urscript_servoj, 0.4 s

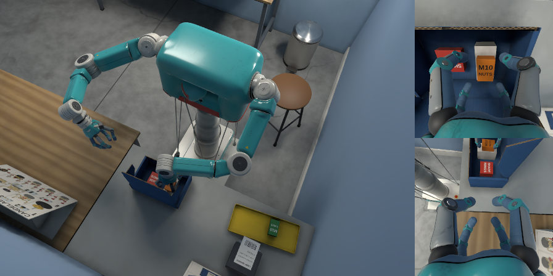R joints 43 60 -26 96 105 -83 75, 473 -260 202, 2 64 -76, 77 -50 -40, 44, tips 0 -29 123, 28 0 123, 0 29 123, -29 0 123. L joints 71 21 -64 78 71 -92 26, 479 40 88, -1 0 -100, -74 67 0, 73, tips 0 43 123, 43 0 124, 0 -43 124, -43 0 123. Torso joints 443. Base. Camera 806 362 1435, -40 -18 -90, -45 89 2
servoj([0.7424, 1.0496, -0.4513, 1.6828, 1.8249, -1.4465, 1.3082]) # right
rq_move(166) # right
set_thumb([0.000, -0.029, 0.123]) # right
set_index([0.028, 0.000, 0.123]) # right
set_middle([0.000, 0.029, 0.123]) # right
set_ring([-0.029, 0.000, 0.123]) # right
servoj([1.2465, 0.3588, -1.1196, 1.3639, 1.2447, -1.6105, 0.4476]) # left
rq_move(108) # left
set_thumb([0.000, 0.043, 0.123]) # left
set_index([0.043, 0.000, 0.124]) # left
set_middle([0.000, -0.043, 0.124]) # left
set_ring([-0.043, 0.000, 0.123]) # left
set_torso([0.443])
set_base([0.000, 0.000, 0.0000])

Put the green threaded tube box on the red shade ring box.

servoj([0.7444, 1.0473, -0.4530, 1.6831, 1.8235, -1.4460, 1.3113]) # right
rq_move(167) # right
set_index([0.029, 0.000, 0.123]) # right
servoj([1.2199, 0.4640, -1.0687, 1.6456, 1.2856, -1.7096, 0.6321]) # left
rq_move(95) # left
set_thumb([0.000, 0.046, 0.123]) # left
set_index([0.047, 0.000, 0.123]) # left
set_middle([0.000, -0.046, 0.123]) # left
set_ring([-0.047, 0.000, 0.123]) # left
set_base([0.000, 0.000, 0.0004])
